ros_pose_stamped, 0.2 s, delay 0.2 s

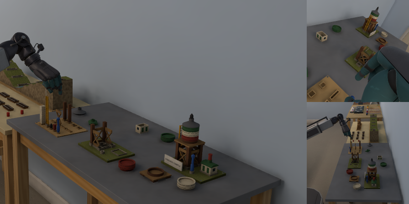R 687 39 172, 29 2 -96, 20 -98 5, 17, tips 15 22 122, 15 72 123, 6 37 87, -8 31 78, -18 32 70. Base. Camera -337 -1490 678, 69 67 -28, 70 -71 5
pose: {position: {x: 0.6866, y: 0.0387, z: 0.1721}, orientation: {x: 0.983, y: 0.104, z: 0.148, w: 0.008}}
gripper: {position: 0.0171}
thumb: {thumb_x: 0.0150, thumb_y: 0.0224, thumb_z: 0.1217}
index: {index_x: 0.0149, index_y: 0.0723, index_z: 0.1230}
middle: {middle_x: 0.0061, middle_y: 0.0366, middle_z: 0.0866}
ring: {ring_x: -0.0085, ring_y: 0.0313, ring_z: 0.0783}
little: {little_x: -0.0182, little_y: 0.0322, little_z: 0.0704}
base: {forward: 0.0000, left: 0.0000, turn_left: 0.000}

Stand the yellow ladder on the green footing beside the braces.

pose: {position: {x: 0.6845, y: 0.0895, z: 0.1633}, orientation: {x: 0.985, y: -0.030, z: 0.171, w: 0.007}}
gripper: {position: 0.0175}
thumb: {thumb_x: 0.0152, thumb_y: 0.0219, thumb_z: 0.1216}
index: {index_x: 0.0148, index_y: 0.0727, index_z: 0.1230}
middle: {middle_x: 0.0058, middle_y: 0.0360, middle_z: 0.0862}
ring: {ring_x: -0.0085, ring_y: 0.0309, ring_z: 0.0773}
little: {little_x: -0.0179, little_y: 0.0328, little_z: 0.0711}
